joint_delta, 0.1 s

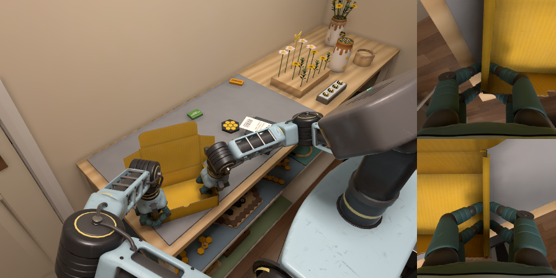R joints 61 29 -78 108 -133 98 8, 460 -87 50, 28 -13 -95, -42 -91 0, 3, tips 19 -9 126, 19 10 127, -19 10 127, -19 -9 127. L joints 102 25 -125 88 -77 61 -56, 501 122 45, 1 -1 -100, -38 -93 0, 3, tips 19 7 128, 19 -12 128, -19 -5 127, -19 4 127. Torso joints 679. Base. Camera 40 360 846, 51 -52 -69, -72 -70 0

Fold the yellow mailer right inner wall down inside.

R498498498494501495497497t500509496i500481490m500482490r500517491 L496496500493503502496498t500490496i500521489m500520488r500477483
